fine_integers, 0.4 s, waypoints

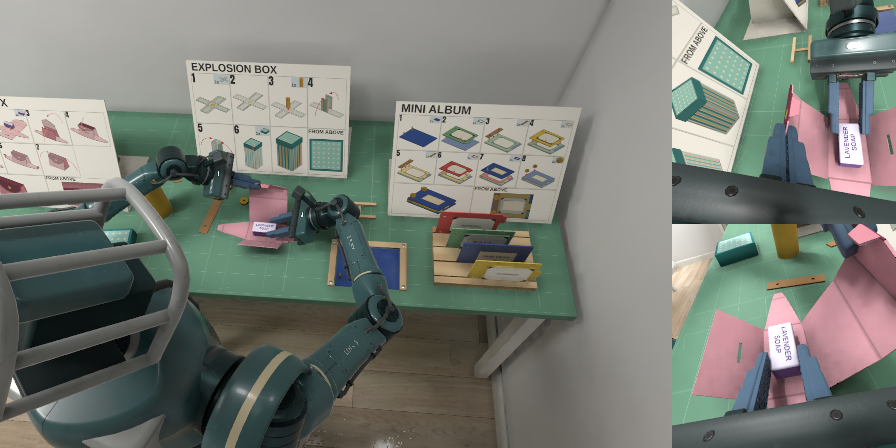R 479 58 30, -28 82 -49, 94 33 0, 29. L 532 131 108, 47 -63 -62, -88 -28 -38, 0. Base. Camera -4 -377 1056, 46 24 -85, 43 -90 -3
47872,5815,2979,-12612,-17758,-7371,2936,53220,13127,10810,20132,-17604,12689,45,0,0,0

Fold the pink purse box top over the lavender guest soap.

47876,5849,3007,-12660,-17728,-7402,3936,53218,13129,10808,20133,-17611,12681,10,10,-8,-1
